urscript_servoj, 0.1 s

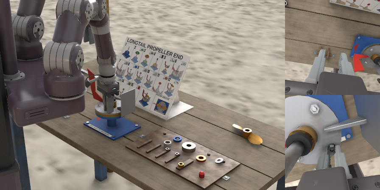R joints -46 42 44 72 -1 23 42, 341 104 108, 0 0 -100, 9 -100 0, 14. L joints 33 29 10 100 0 41 -18, 401 414 307, 0 0 -100, 26 -96 0, 30. Torso joints 857. Base. Camera -368 -1420 945, 45 79 -42, 87 -50 0
servoj([-0.8068, 0.7275, 0.7675, 1.2497, -0.0121, 0.3960, 0.7254]) # right
rq_move(218) # right
servoj([0.5816, 0.5005, 0.1743, 1.7532, -0.0001, 0.7100, -0.3161]) # left
rq_move(173) # left
set_torso([0.857])
set_base([0.000, 0.000, 0.0000])

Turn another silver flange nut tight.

servoj([-0.8046, 0.7275, 0.7658, 1.2523, -0.0139, 0.3956, 0.5328]) # right
rq_move(177) # right
set_base([0.000, 0.000, -0.0001])
